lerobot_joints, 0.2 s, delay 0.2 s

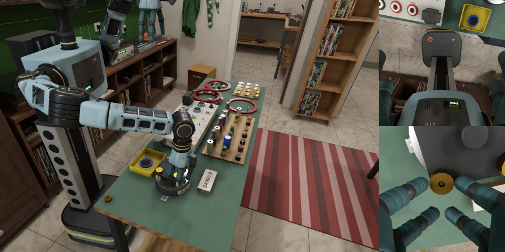R joints 101 36 -117 64 -73 75 137, 589 -287 104, 0 0 -100, 40 91 0, 26, tips 18 -21 131, 19 21 131, -19 11 128, -19 -10 128. L joints 154 -6 -128 46 -18 111 -46, 412 0 510, 0 0 -100, 0 -100 0, 112, tips 19 66 131, 19 -66 131, -19 -66 131, -19 66 131. Torso joints 674. Base. Camera 702 -811 680, -14 82 -56, 98 19 3
{"right_j1.pos": 101.0, "right_j2.pos": 36.5, "right_j3.pos": -117.3, "right_j4.pos": 64.3, "right_j5.pos": -72.7, "right_j6.pos": 75.4, "right_j7.pos": 137.3, "right_grip.pos": 24, "right_thumb_x.pos": 18.0, "right_thumb_y.pos": -21.3, "right_thumb_z.pos": 130.6, "right_index_x.pos": 18.6, "right_index_y.pos": 21.2, "right_index_z.pos": 131.0, "right_middle_x.pos": -18.6, "right_middle_y.pos": 10.7, "right_middle_z.pos": 128.0, "right_ring_x.pos": -18.6, "right_ring_y.pos": -10.3, "right_ring_z.pos": 128.0, "left_j1.pos": 153.8, "left_j2.pos": -6.3, "left_j3.pos": -127.5, "left_j4.pos": 46.4, "left_j5.pos": -18.4, "left_j6.pos": 111.3, "left_j7.pos": -46.2, "left_grip.pos": 100, "left_thumb_x.pos": 18.6, "left_thumb_y.pos": 66.1, "left_thumb_z.pos": 131.0, "left_index_x.pos": 18.6, "left_index_y.pos": -66.1, "left_index_z.pos": 131.0, "left_middle_x.pos": -18.6, "left_middle_y.pos": -66.1, "left_middle_z.pos": 131.0, "left_ring_x.pos": -18.6, "left_ring_y.pos": 66.1, "left_ring_z.pos": 131.0, "t1.pos": 673.7, "forward.pos": 0.0, "left.pos": 0.0, "turn_left.pos": 0.0}

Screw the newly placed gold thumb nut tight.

{"right_j1.pos": 98.8, "right_j2.pos": 36.3, "right_j3.pos": -112.6, "right_j4.pos": 66.6, "right_j5.pos": -76.7, "right_j6.pos": 77.0, "right_j7.pos": 77.6, "right_grip.pos": 22, "right_thumb_x.pos": 19.0, "right_thumb_y.pos": -19.7, "right_thumb_z.pos": 131.7, "right_index_x.pos": 18.6, "right_index_y.pos": 18.7, "right_index_z.pos": 131.1, "right_middle_x.pos": -18.6, "right_middle_y.pos": 17.1, "right_middle_z.pos": 131.4, "right_ring_x.pos": -18.6, "right_ring_y.pos": -16.7, "right_ring_z.pos": 131.4, "left_j1.pos": 153.8, "left_j2.pos": -6.3, "left_j3.pos": -127.5, "left_j4.pos": 46.4, "left_j5.pos": -18.4, "left_j6.pos": 111.3, "left_j7.pos": -46.1, "left_grip.pos": 100, "left_thumb_x.pos": 18.6, "left_thumb_y.pos": 66.1, "left_thumb_z.pos": 131.0, "left_index_x.pos": 18.6, "left_index_y.pos": -66.1, "left_index_z.pos": 131.0, "left_middle_x.pos": -18.6, "left_middle_y.pos": -66.1, "left_middle_z.pos": 131.0, "left_ring_x.pos": -18.6, "left_ring_y.pos": 66.1, "left_ring_z.pos": 131.0, "t1.pos": 673.7, "forward.pos": 0.0, "left.pos": 0.0, "turn_left.pos": 0.0}
